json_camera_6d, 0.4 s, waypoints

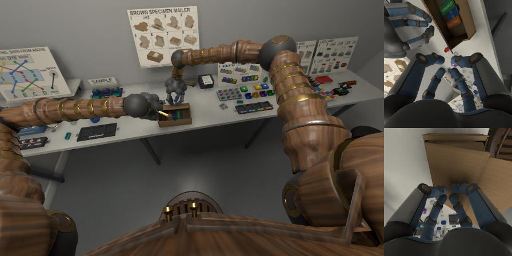R -122 -178 861, -21 57 79, -58 58 -57, 14, tips 0 -17 179, 22 1 181, 0 17 179, -17 -1 178. L -213 -116 710, -10 -15 98, 36 92 17, 29, tips 0 24 179, 24 0 179, 0 -24 179, -25 0 179. Base. Head -8 56. Camera 769, 0 -56 -83
{"right": {"position": [-0.122, -0.178, 0.861], "rotation": [0.785, 0.580, -0.217, -0.584, 0.577, -0.571], "gripper": 0.014, "thumb": [0.000, -0.017, 0.179], "index": [0.022, 0.001, 0.181], "middle": [0.000, 0.017, 0.179], "ring": [-0.017, -0.001, 0.178]}, "left": {"position": [-0.213, -0.116, 0.710], "rotation": [0.929, -0.367, 0.038, 0.356, 0.918, 0.174], "gripper": 0.029, "thumb": [0.000, 0.024, 0.179], "index": [0.024, 0.000, 0.179], "middle": [0.000, -0.024, 0.179], "ring": [-0.025, 0.000, 0.179]}, "base": [0.000, 0.000, 0.000], "head": [-0.138, 0.969]}

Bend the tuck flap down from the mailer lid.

{"right": {"position": [-0.157, -0.218, 0.969], "rotation": [0.801, 0.504, -0.324, -0.599, 0.665, -0.446], "gripper": 0.014, "thumb": [0.000, -0.017, 0.179], "index": [0.017, 0.000, 0.179], "middle": [0.000, 0.017, 0.179], "ring": [-0.017, 0.000, 0.179]}, "left": {"position": [-0.138, -0.161, 0.711], "rotation": [0.984, -0.162, 0.072, 0.147, 0.974, 0.173], "gripper": 0.031, "thumb": [0.000, 0.025, 0.179], "index": [0.025, 0.000, 0.179], "middle": [0.000, -0.025, 0.179], "ring": [-0.025, 0.000, 0.179]}, "base": [0.000, 0.000, 0.000], "head": [-0.138, 0.969]}
